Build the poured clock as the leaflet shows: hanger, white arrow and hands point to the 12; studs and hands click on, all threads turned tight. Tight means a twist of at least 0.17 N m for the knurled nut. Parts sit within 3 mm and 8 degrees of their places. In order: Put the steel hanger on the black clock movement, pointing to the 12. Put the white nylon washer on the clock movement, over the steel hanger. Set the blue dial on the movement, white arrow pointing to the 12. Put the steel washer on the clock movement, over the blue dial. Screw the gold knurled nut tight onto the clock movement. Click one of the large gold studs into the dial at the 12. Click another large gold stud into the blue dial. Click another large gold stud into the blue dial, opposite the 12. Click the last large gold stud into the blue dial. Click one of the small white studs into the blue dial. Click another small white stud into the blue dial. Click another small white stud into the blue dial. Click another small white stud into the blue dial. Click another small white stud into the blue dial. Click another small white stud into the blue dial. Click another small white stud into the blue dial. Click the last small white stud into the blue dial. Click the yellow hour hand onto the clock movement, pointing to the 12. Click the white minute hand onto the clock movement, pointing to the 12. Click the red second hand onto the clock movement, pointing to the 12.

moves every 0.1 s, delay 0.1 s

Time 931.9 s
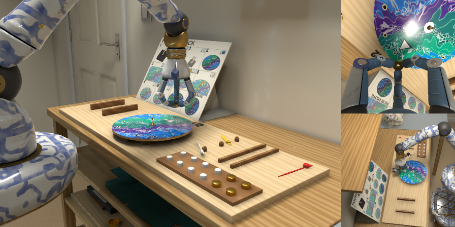C516 R502567509500600500412500548018t500482632i515508632m486508632e455468454

R480499480500460501500
R481499480500460501500
R480500480500460500500
R481501481500460500500
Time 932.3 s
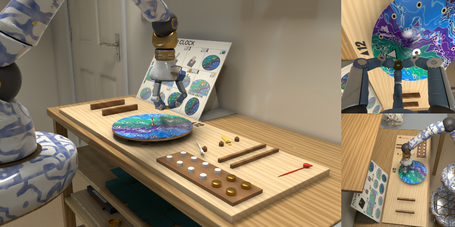C516 R494567501500600500400500490018t500483632i515508632m486508632e451462446

R482502482500461501500
R487504487500467501500
R492505492500474501500
R496503497500485501500
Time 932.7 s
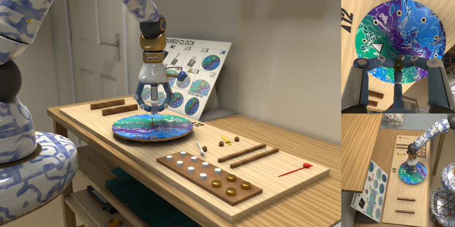C516 R486568494501600500420500439018t500482632i515508632m486508632e448459439

R499501499
hold
hold
R500503500
